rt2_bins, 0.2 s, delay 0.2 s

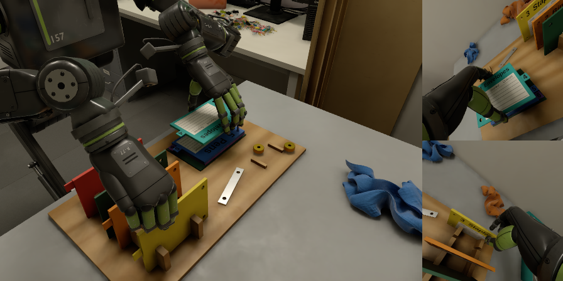R 610 -200 919, 0 1 -100, 100 0 0, 7, tips 15 31 124, 15 63 126, 6 43 74, -10 41 66, -21 39 59. L 467 86 879, 1 0 -100, -100 3 -1, 96, tips 17 13 122, 22 -104 125, 4 -102 124, -13 -114 118, -28 -111 98. Base. Camera 870 -370 1314, -51 58 -64, 75 66 -1

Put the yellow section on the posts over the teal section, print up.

0 128 128 125 128 128 128 238 128 128 128 128 128 128 128 128 128 128 128 128 128 128 128 128 128 124 128 128 128 25 128 128 128 128 128 128 128 128 128 128 128 128 128 128 128 128 128 128
